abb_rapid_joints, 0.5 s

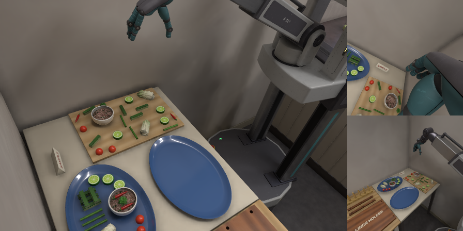R joints -8 116 175 -5 -79 7, 744 95 489, 0 0 -100, 100 0 0, 93, tips 15 -10 122, 21 103 119, 4 105 123, -13 105 119, -28 101 98. Torso joints 702. Base. Camera 958 803 879, -30 -65 -70, -94 33 9
MoveAbsJ [-7.8,116.0,175.4,-4.7,-79.3,7.1], vmax, fine, tool0;
g_MoveTo 93.1;
Set_thumb [14.9,-9.7,122.0];
Set_index [21.3,103.4,119.1];
Set_middle [4.0,105.1,122.9];
Set_ring [-12.5,105.4,119.5];
Set_little [-28.4,101.5,98.4];
Set_torso [701.7];
Set_base [0.0,0.0,0.0];

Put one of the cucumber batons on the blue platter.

MoveAbsJ [-7.8,115.9,176.2,-4.8,-79.2,7.1], vmax, fine, tool0;
Set_thumb [14.8,-9.7,122.0];
Set_base [-30.2,-10.2,-4.5];
